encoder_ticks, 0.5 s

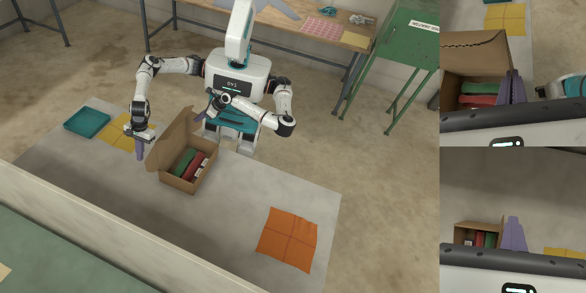R joints 118 27 -123 56 -65 79 28, 644 -282 277, 20 -2 -98, -12 -99 0, 0. L joints 93 16 -86 125 -100 57 25, 277 -143 236, 2 -62 -79, -100 -2 0, 2. Torso joints 400. Base. Camera 1344 238 1327, -64 -14 -75, -30 95 7
3386,2357,650,2682,1312,2942,2371,0,3110,2227,1074,3469,916,2697,2327,2,400,0,0,2048

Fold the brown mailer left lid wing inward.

3362,2362,652,2694,1297,2915,2382,0,3110,2226,1074,3469,916,2698,2325,0,401,0,0,2048
